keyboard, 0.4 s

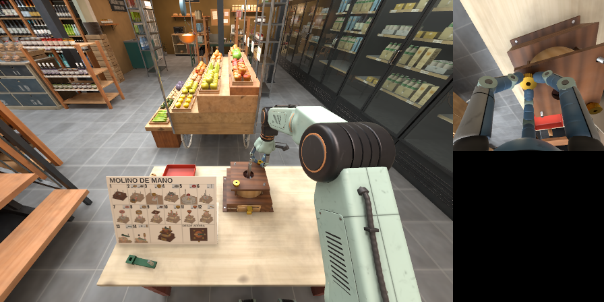R 171 537 530, -2 100 2, -74 -1 -68, 21, tips 0 -18 145, 15 9 145, -17 11 146. Base. Head 0 41. Camera 717, 0 66 75, 100 0 0

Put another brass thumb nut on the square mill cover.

> a3 s1 e48 x15 middle 0 0 -1
